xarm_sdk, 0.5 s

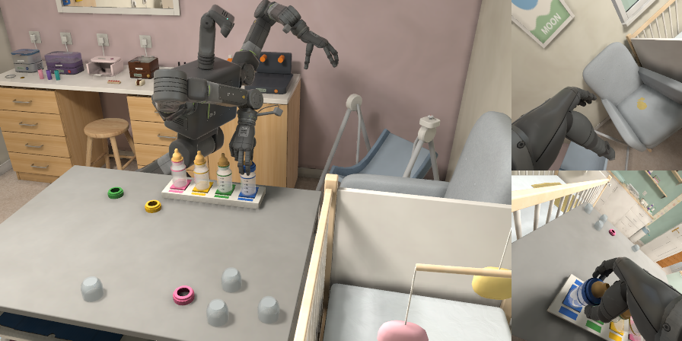R 411 -243 132, 0 1 -100, 34 -94 -1, 56, tips 13 10 124, 25 81 125, 6 82 125, -10 42 57, -22 41 51. L 401 289 347, 17 3 -98, -96 -20 -17, 96, tips 15 12 123, 21 -106 124, 4 -106 125, -13 -107 122, -28 -104 102. Base. Camera 1199 -1352 848, -50 73 -47, 83 56 -2
right.set_servo_cartesian([410.8, -243.0, 132.2, -179.6, -0.1, 20.0])
right.set_gripper_position(499)
right.move_thumb(13.4, 10.3, 123.9)
right.move_index(25.0, 81.4, 125.2)
right.move_middle(6.2, 81.9, 124.6)
right.move_ring(-9.7, 41.9, 56.7)
right.move_little(-22.1, 41.1, 51.5)
left.set_servo_cartesian([401.0, 288.8, 346.6, -170.0, -0.1, -78.1])
left.set_gripper_position(850)
left.move_thumb(15.0, 12.0, 123.1)
left.move_index(21.1, -105.6, 124.2)
left.move_middle(4.0, -106.2, 125.3)
left.move_ring(-12.6, -106.9, 121.5)
left.move_little(-28.2, -104.4, 102.2)
base.move(0.0, 0.0, 0.0)

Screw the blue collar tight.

right.set_servo_cartesian([409.9, -243.2, 136.8, -179.4, 0.0, 81.9])
right.set_gripper_position(530)
right.move_thumb(14.4, 8.6, 123.9)
right.move_index(24.5, 84.0, 125.2)
right.move_middle(6.2, 84.1, 124.6)
right.move_ring(-9.7, 40.7, 65.2)
right.move_little(-21.5, 39.6, 57.0)
left.set_servo_cartesian([400.4, 287.7, 346.4, -170.0, 0.0, -78.1])
base.move(-0.1, 0.0, 0.0)
